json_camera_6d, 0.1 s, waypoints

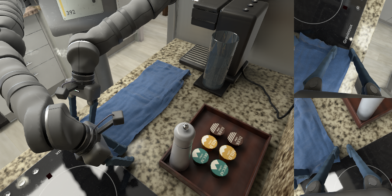R -65 166 539, 46 45 77, 52 57 -64, 26. L -214 98 614, -16 91 39, -89 -30 34, 42. Camera 521, -4 -69 -72
{"right": {"position": [-0.065, 0.166, 0.539], "rotation": [0.722, -0.692, -0.024, 0.522, 0.566, -0.638], "gripper": 0.026}, "left": {"position": [-0.214, 0.098, 0.614], "rotation": [-0.428, 0.296, -0.854, -0.890, -0.303, 0.341], "gripper": 0.042}}

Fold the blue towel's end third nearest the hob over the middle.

{"right": {"position": [-0.068, 0.158, 0.532], "rotation": [0.722, -0.692, -0.024, 0.521, 0.565, -0.640], "gripper": 0.026}, "left": {"position": [-0.214, 0.100, 0.617], "rotation": [-0.429, 0.304, -0.850, -0.890, -0.304, 0.341], "gripper": 0.042}}
